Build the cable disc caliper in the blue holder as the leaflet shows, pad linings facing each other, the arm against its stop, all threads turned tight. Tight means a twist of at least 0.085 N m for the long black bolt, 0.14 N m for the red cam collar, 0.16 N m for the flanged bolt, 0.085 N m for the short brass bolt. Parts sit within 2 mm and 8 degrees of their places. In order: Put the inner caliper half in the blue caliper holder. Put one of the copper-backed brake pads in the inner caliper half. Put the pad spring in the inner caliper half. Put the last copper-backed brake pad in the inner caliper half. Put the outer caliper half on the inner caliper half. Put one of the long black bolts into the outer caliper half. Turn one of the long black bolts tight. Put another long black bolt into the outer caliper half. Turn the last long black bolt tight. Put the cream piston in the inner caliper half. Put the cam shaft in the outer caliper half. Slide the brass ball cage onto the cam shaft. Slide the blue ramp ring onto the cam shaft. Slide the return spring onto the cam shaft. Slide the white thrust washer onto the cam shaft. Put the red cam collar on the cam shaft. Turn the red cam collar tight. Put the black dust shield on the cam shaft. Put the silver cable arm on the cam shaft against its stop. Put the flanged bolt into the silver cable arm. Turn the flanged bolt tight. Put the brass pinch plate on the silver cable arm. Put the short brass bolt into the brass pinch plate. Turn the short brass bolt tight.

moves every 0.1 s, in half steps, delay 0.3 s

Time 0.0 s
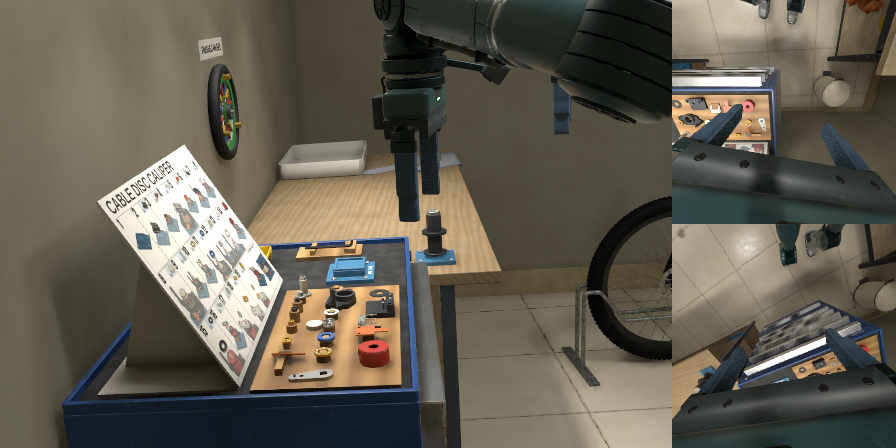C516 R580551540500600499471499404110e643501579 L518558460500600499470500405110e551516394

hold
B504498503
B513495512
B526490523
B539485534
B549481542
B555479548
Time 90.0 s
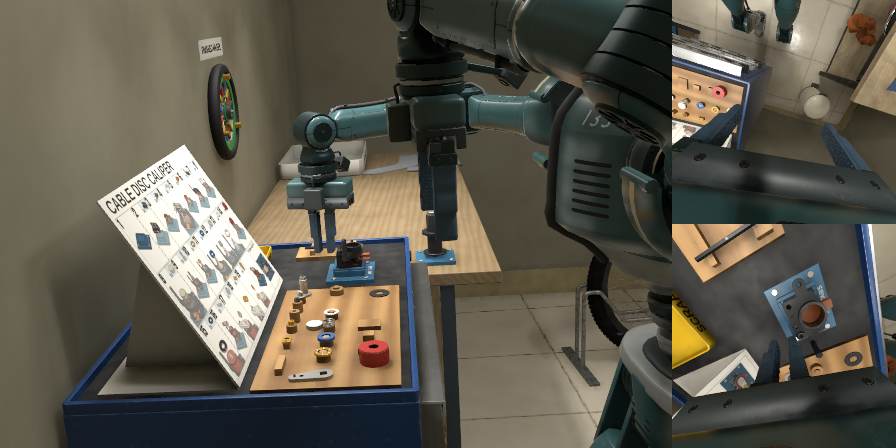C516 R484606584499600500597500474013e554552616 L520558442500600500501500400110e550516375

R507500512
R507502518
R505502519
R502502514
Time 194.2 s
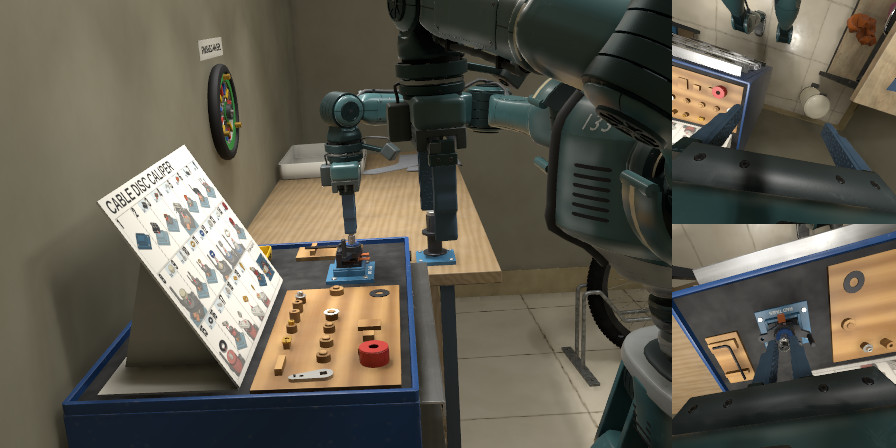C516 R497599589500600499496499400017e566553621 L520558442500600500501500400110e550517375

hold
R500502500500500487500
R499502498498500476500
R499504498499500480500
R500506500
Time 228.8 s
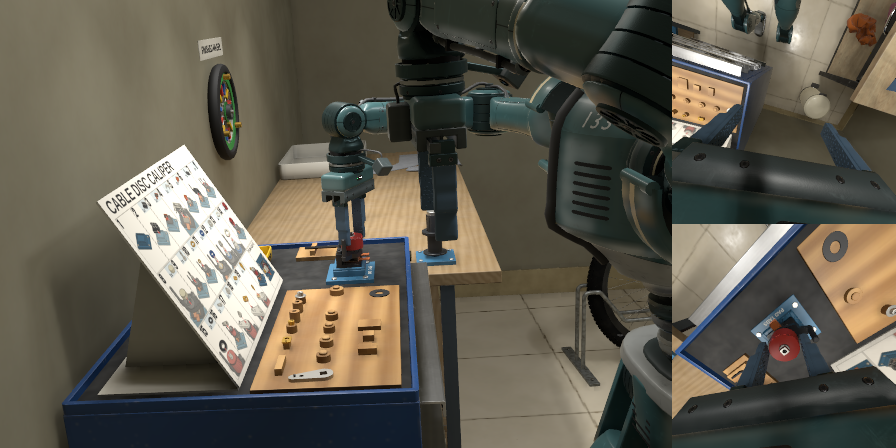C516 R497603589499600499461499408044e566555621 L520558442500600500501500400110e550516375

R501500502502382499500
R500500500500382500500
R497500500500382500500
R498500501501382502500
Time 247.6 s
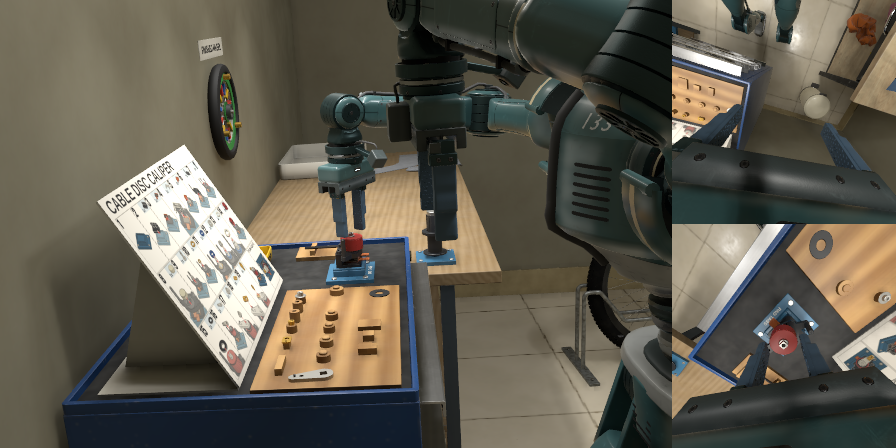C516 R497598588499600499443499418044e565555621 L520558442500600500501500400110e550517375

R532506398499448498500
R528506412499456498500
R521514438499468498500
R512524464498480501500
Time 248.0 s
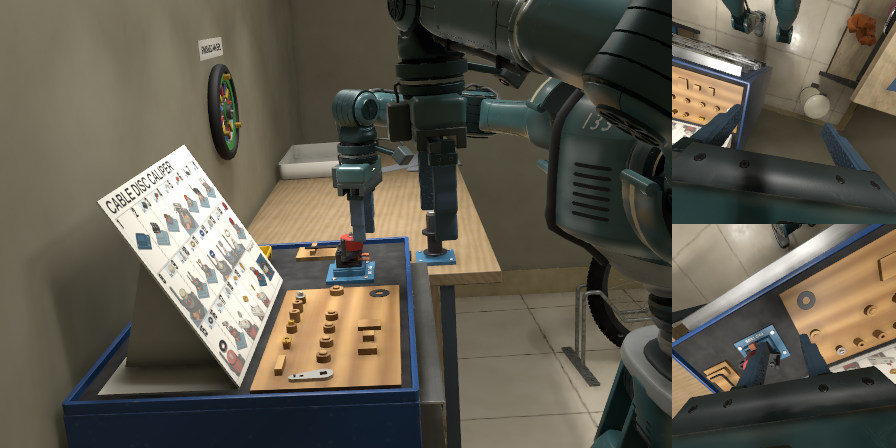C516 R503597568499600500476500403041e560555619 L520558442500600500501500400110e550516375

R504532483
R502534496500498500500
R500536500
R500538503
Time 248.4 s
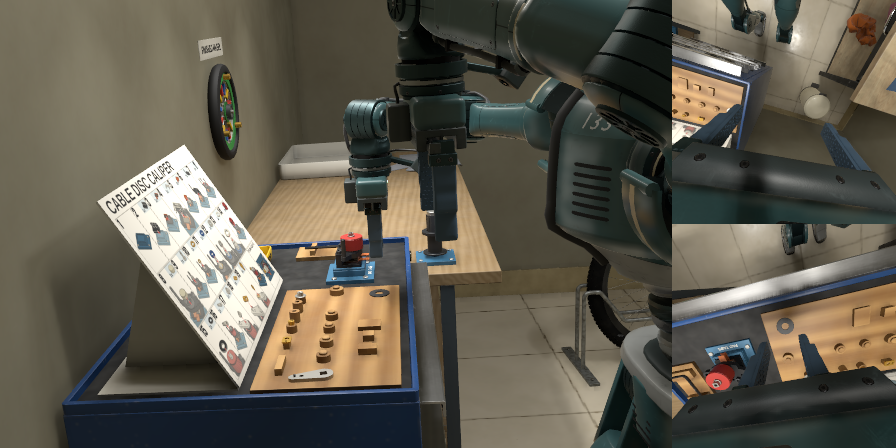C516 R507600556499600500496500400041e554556616 L520558442500600500501500400110e550516375

R501538502
R500536500
R500534500
R500532500
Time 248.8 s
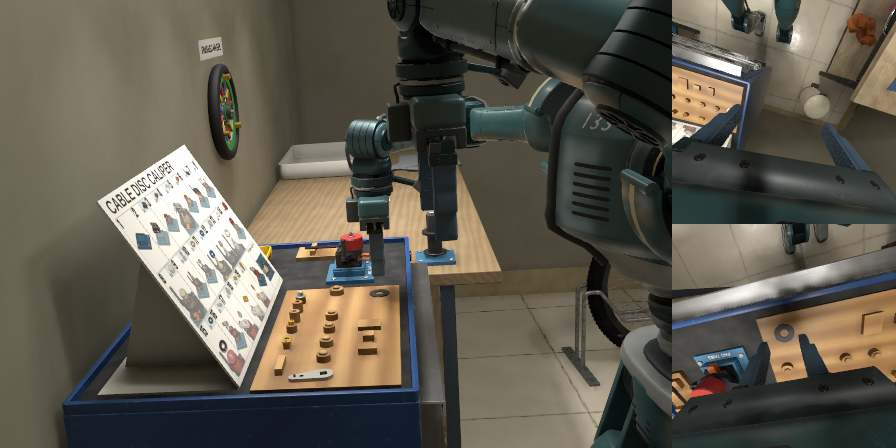C516 R507608556499600500496500400041e554559616 L520558442500600500501500400110e550516375

R498520501
hold
R500500500
hold
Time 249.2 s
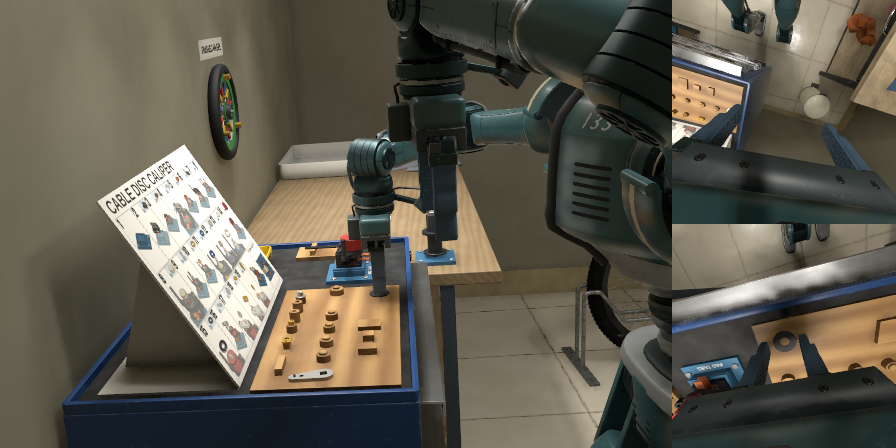C516 R507615556499600499496499400041e555561616 L520558442500600500501500400110e550516375

hold
R502502499
R502506496
R502508496
R502508499
hold
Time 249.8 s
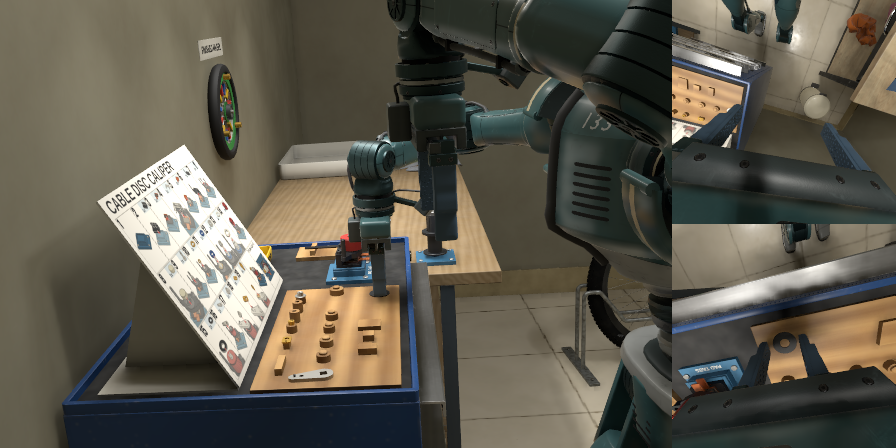C516 R508616556499600499496499400041e555561616 L520558442500600500501500400110e550516375

hold
R500500500500500500460
hold
hold
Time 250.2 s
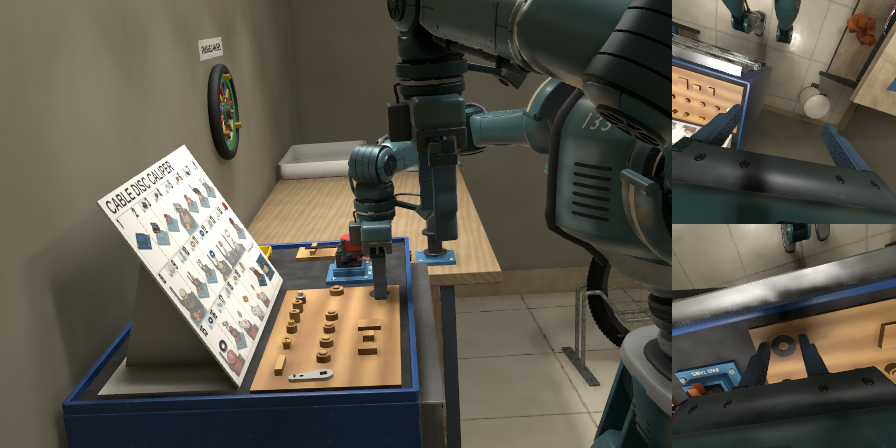C516 R508617556499600499496499400041e555562616 L520558442500600500501500400110e550516375

hold
hold
hold
R500478500
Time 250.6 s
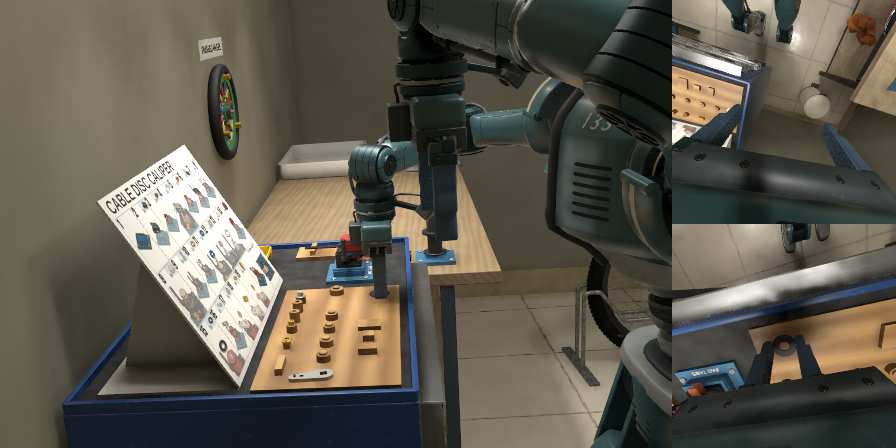C516 R508617556499600499496499400031e555562616 L520558442500600500501500400110e550516375

R500454500
R497434500
R498424501
R495426512499500498500
R490436529
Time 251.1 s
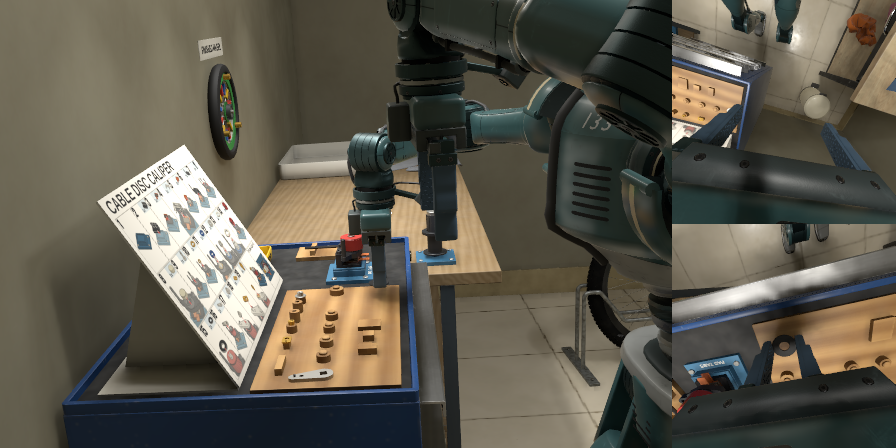C516 R508611556499600499496499400031e555561616 L520558442500600500501500400110e550516375

R480458563
R470482595
R467494611
R470496605
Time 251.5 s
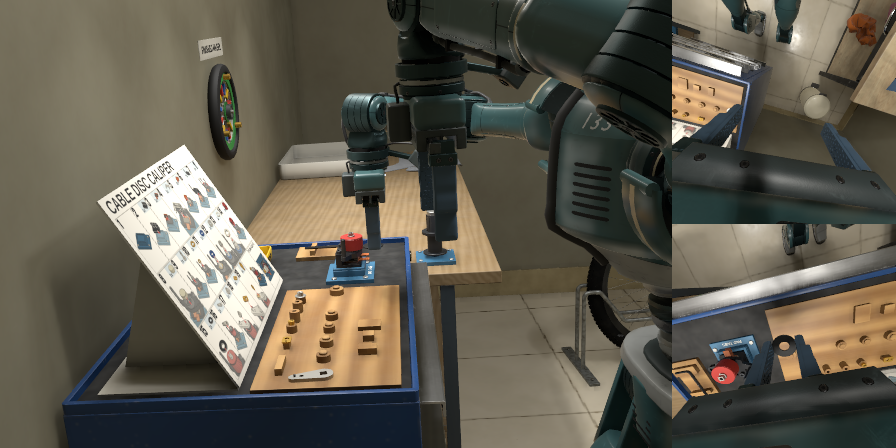C516 R506596560499600499497499400031e555556617 L520558442500600500501500400110e550516375

R475500586e523492509
R480506563e515492506
R488518536
R496524514
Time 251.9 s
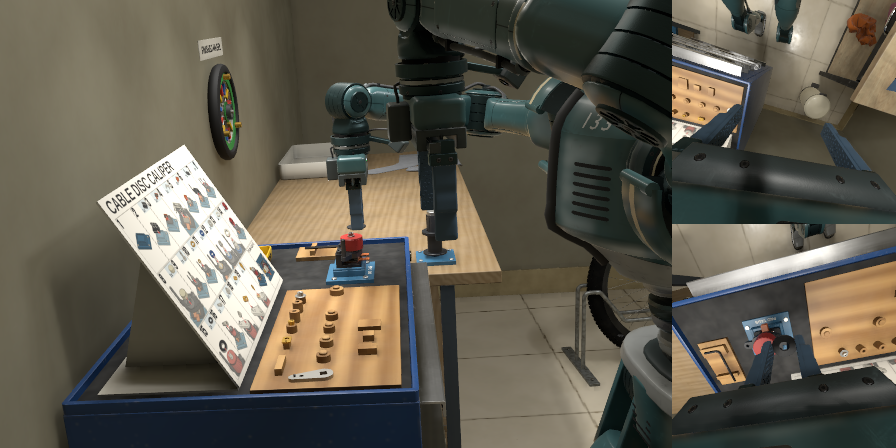C516 R499594582500600498496498400031e563555620 L520558442500600500501500400110e550516375

R500518503
hold
hold
hold
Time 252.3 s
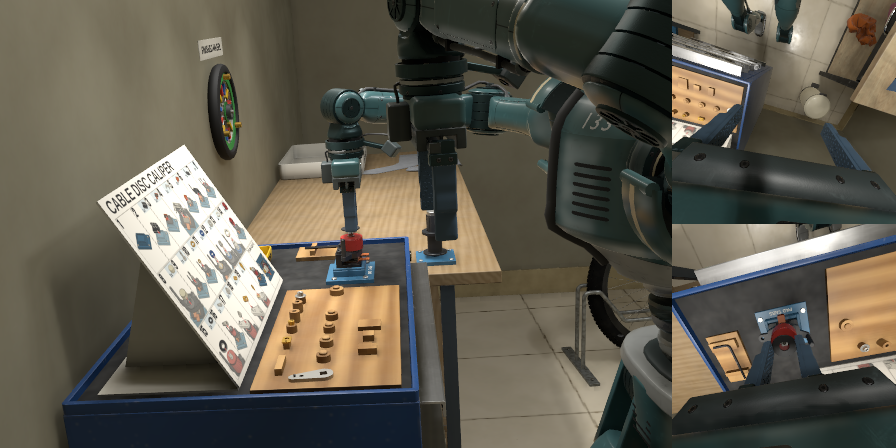C516 R497598589500600499496499400031e566554621 L520558442500600500501500400110e550517375

hold
R500502500501502502500
R500504500
R500506500
R500508500
R500506500
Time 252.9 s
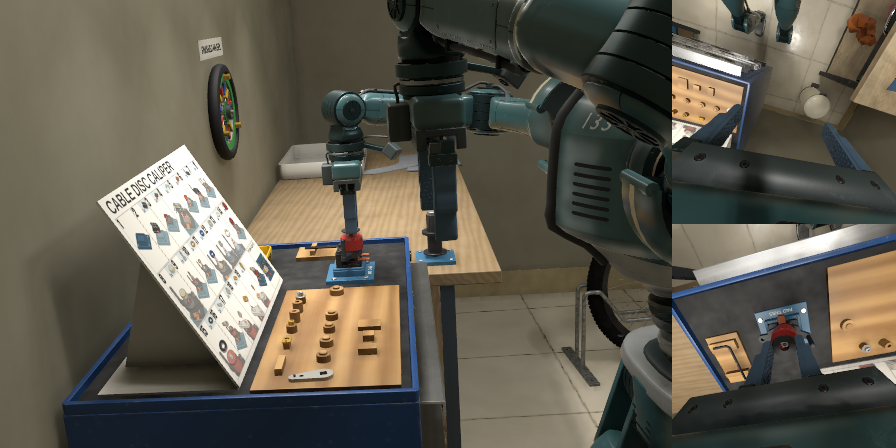C516 R497598589499600499496499400031e566554621 L520558442500600500501500400110e550516375

hold
R500500500
hold
hold
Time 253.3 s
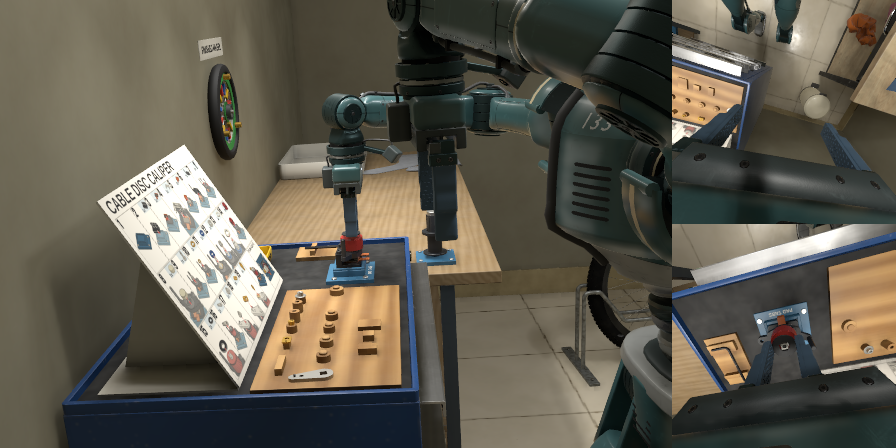C516 R497600589499600499496499400031e566555621 L520558442500600500501500400110e550516375

R500500500498500488500
R499502498499500480500
R497504500500500484500
R500504500
hold
R503502500
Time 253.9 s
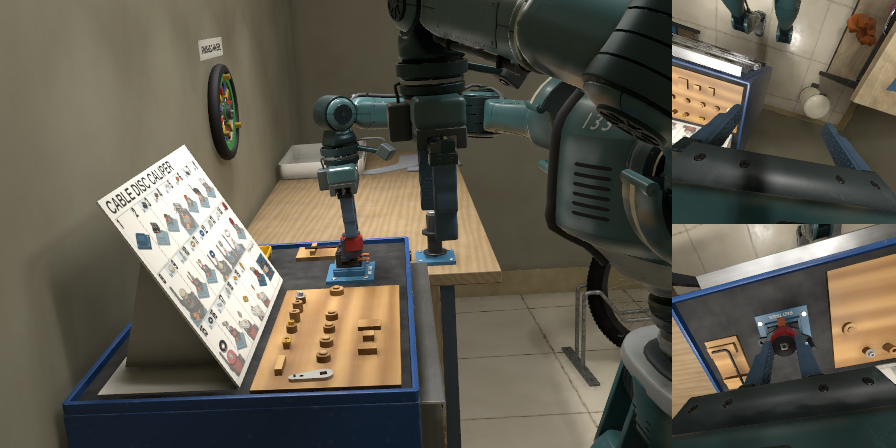C516 R497600589508600499496499400031e563555620 L520558442500600500501500400110e550516375

R500502500499500506500
R500502500501500510500
R500502500500500513500
R500502500500500513500
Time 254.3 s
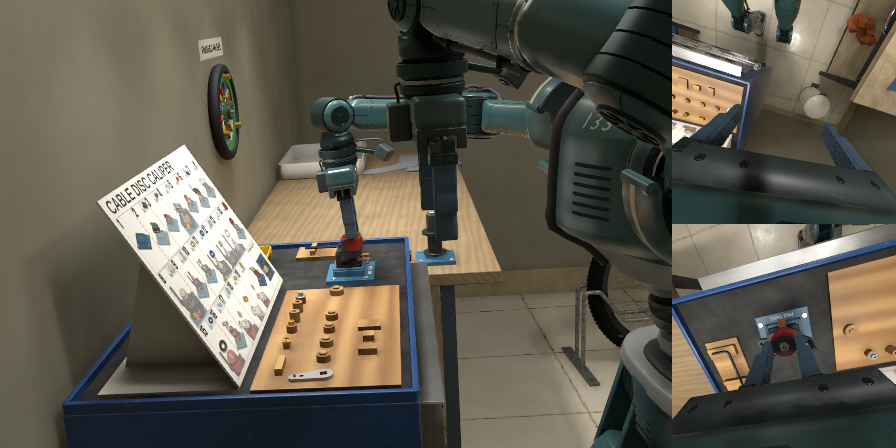C516 R497600589508600499495499400031e561555619 L520558442500600500501500400110e550516375

hold
hold
R498502501
hold
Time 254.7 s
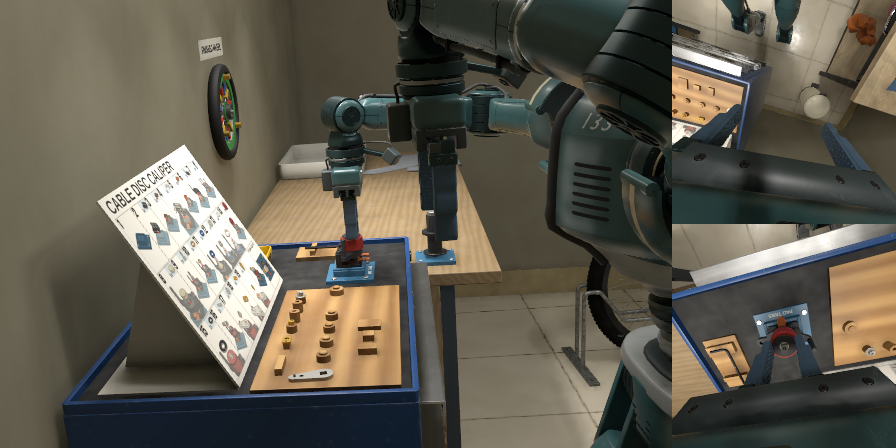C516 R497601589500600499495499400031e566555621 L520558442500600500501500400110e550517375

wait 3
R500502500500500500510
hold
R500500500
hold
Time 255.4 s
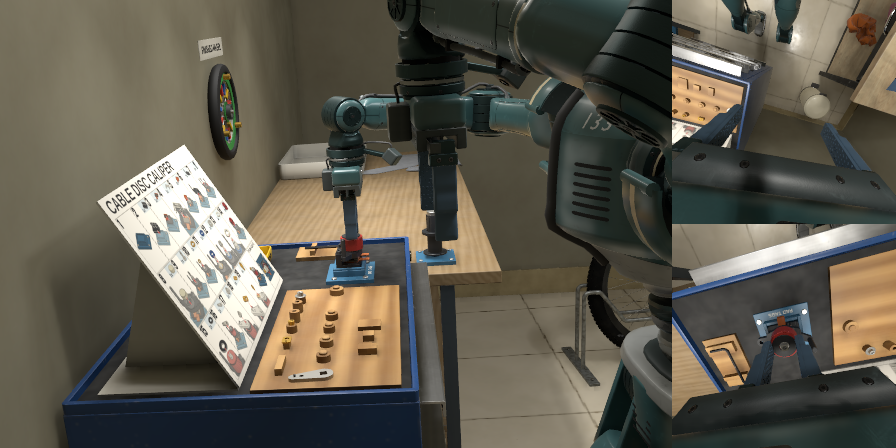C516 R497601589499600499495499400031e566555621 L520558442500600500501500400110e550516375

R500500500
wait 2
R499480496
R497464484
R492472447500498500500
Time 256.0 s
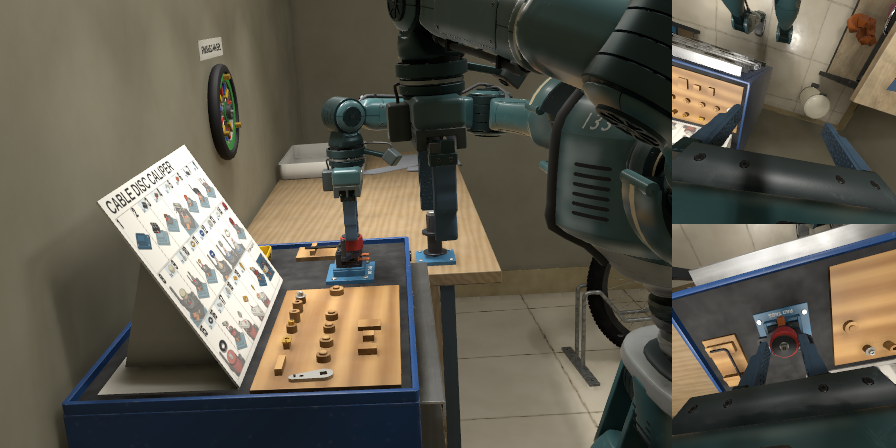C516 R497601589499600499495499400041e566555621 L520558442500600500501500400110e550517375

R490496410500494500500
R488510388500494500500
R486514379499494498492e427510465
R486514377499494498500e418504454
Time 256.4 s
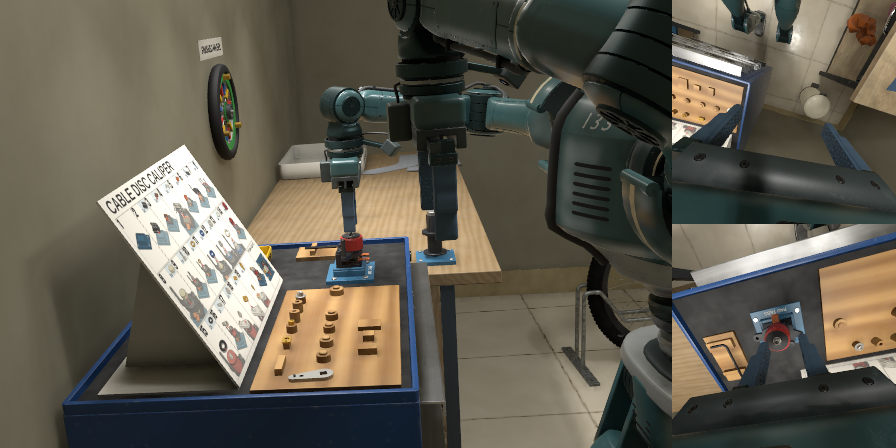C516 R496596584499600499496499400041e563555620 L521558442500600500501500400110e550516375

R486514377500494500500
R486512377500494500500
R487512378498492501500
R487516378498492501500
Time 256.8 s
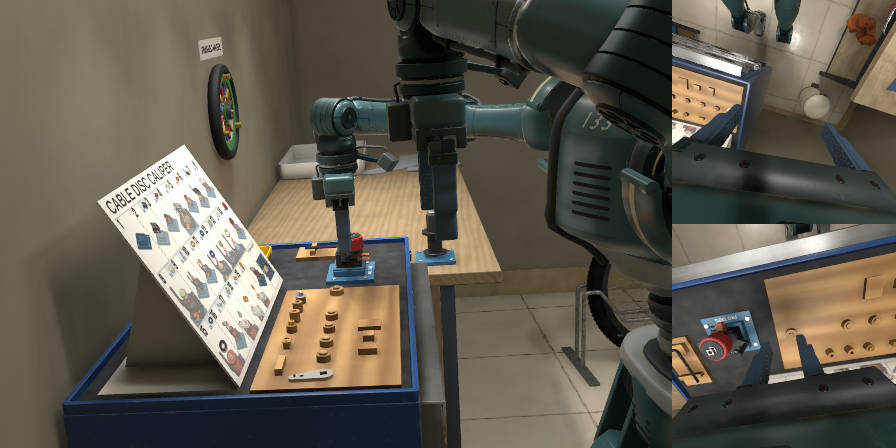C516 R494599559500600499501499400032e547557612 L520558442500600500501500400110e550517375

R486514377500494500500
R484514375500494500500
R486514377498494501500
R487514378498494501500e452502402
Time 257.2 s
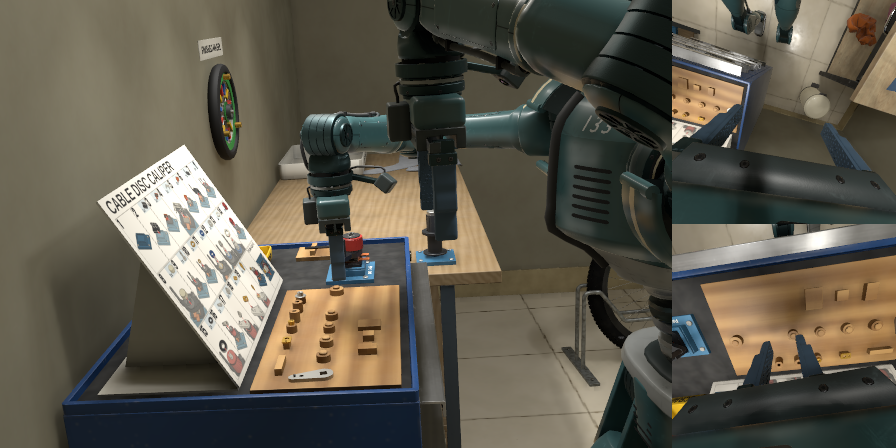C516 R491601533500600500506500400033e530560597 L520558442500600500501500400110e550517375

R487512378498492501500e457498392
R486512387500494500500e468496399
R488514401500494500500e479502409
R491516427
